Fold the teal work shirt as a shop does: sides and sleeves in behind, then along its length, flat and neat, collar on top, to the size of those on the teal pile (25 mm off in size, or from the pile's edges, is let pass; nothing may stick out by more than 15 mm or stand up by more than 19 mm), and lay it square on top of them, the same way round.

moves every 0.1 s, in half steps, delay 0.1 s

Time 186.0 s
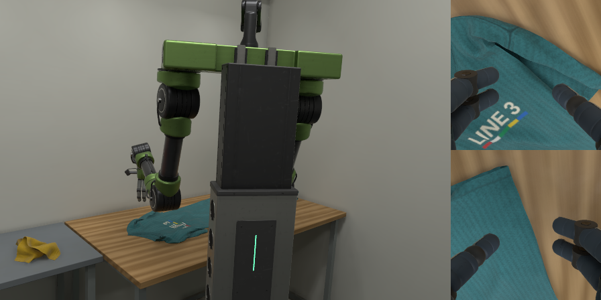C509 R539625726500600500557500418050t500466645i512533646m488533647e563593630 L411627677500600500492500600050t500534645i512467647m488467647e450600587

R535504544502524501500 L506498525500490500500
R529504537502520501500 L504498520500492500500
R525502531502518501500 L505498518500492500500
R522502525500514500500 L503498512
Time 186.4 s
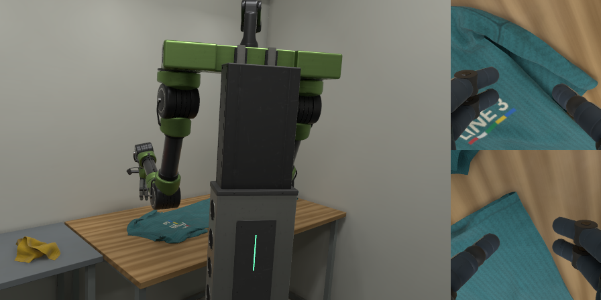C509 R545626733500600500546500411050t500466645i512533646m488533647e564591634 L411627681500600500487500599050t500534645i512467647m488467647e449599590

R515500520 L502498510
R508500510500506500500 L502498505502498501500
R505500504
hold
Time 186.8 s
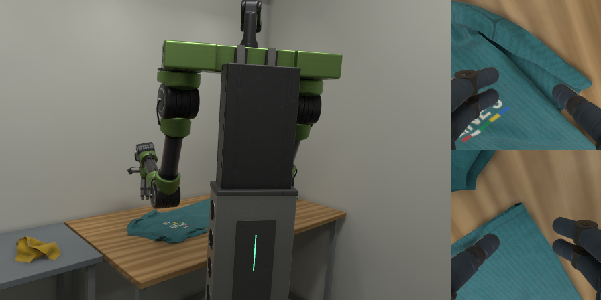C509 R547627736500600500541500409050t500466645i512533646m488533647e564590636 L412627683500600500485500599050t500534645i512467647m488467647e449599591

hold
hold
B500499501
B501494508
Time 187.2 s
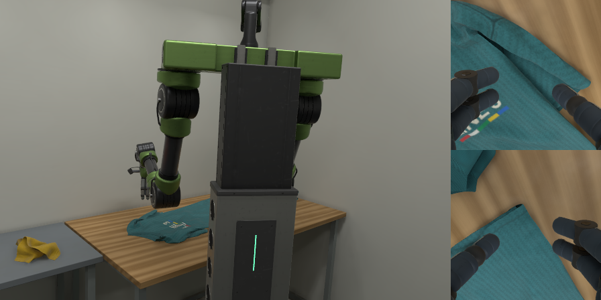C509 R547627736500600500541500409050t500466645i512533646m488533647e564590636 L412627683500600500484500599050t500534645i512467647m488467647e449599591

B504484520
B507472536
B510462549
B513454560
